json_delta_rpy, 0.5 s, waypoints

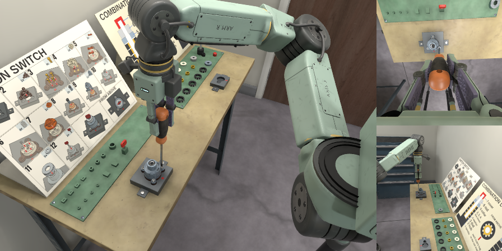R 597 -50 1018, 0 0 -100, -4 -100 0, 30. Base. Camera 359 332 1457, 28 -65 -71, -90 -43 4

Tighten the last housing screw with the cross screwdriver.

{"arm": {"position": {"x": -0.3, "y": 0.2, "z": 0.5}, "rotation": {"roll": 0.0, "pitch": 0.1, "yaw": 68.4}, "grip": 0.18}, "base": {"forward": 0.0, "left": 0.2, "turn_left": 0.0}}
